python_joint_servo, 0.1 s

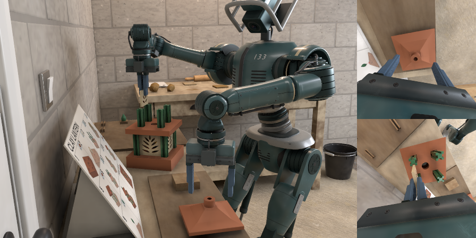R joints 109 35 -91 89 105 -100 15, 486 -159 265, 1 0 -100, -65 76 -1, 5. L joints 93 41 -101 59 -83 83 -120, 589 351 104, 1 0 -100, -68 73 -1, 84. Torso joints 395. Base. Camera 1089 965 479, -54 -81 -24, -83 56 -3
right.servo_j([1.901, 0.609, -1.589, 1.555, 1.836, -1.742, 0.262])
right.gripper.move(0.005)
left.servo_j([1.631, 0.719, -1.763, 1.022, -1.451, 1.455, -2.097])
left.gripper.move(0.084)
torso.move(0.395)
base.move(0.000, 0.000, 0.000)

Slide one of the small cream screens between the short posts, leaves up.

right.servo_j([1.889, 0.616, -1.592, 1.566, 1.826, -1.731, 0.259])
right.gripper.move(0.006)
